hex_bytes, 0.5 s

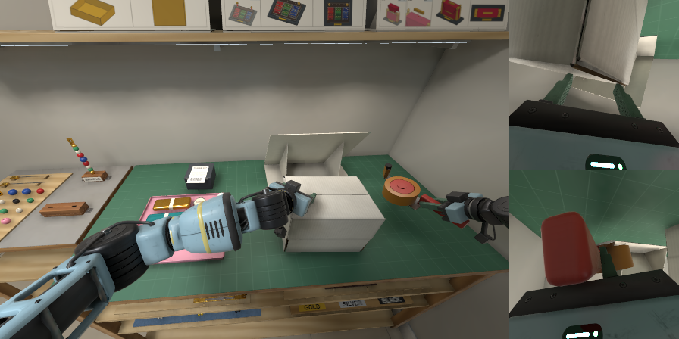R 614 506 446, -16 64 75, -90 21 -38, 22. L 142 418 417, 52 45 72, -81 1 58, 76. Base. Camera 625, 0 62 78, 100 0 0

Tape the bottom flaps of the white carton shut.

5938336117D5848367FF5800800800800800800503800800800
